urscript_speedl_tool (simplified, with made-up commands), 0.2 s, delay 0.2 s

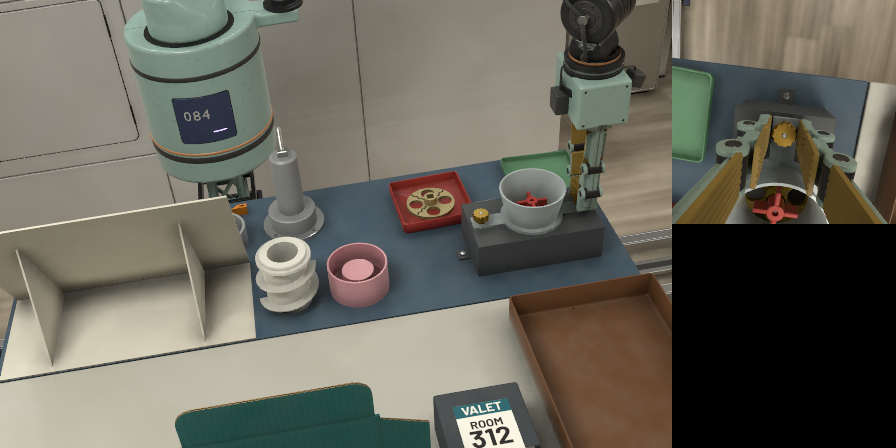R 326 936 1195, 1 100 -1, 11 -1 -99, 31. Camera 1037, -6 63 78, 99 10 0

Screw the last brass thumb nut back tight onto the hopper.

speedl(in_tool([-0.002, -0.001, 0.003, 0.01, 0.01, -1.50]), a=5)
rq_move(211)
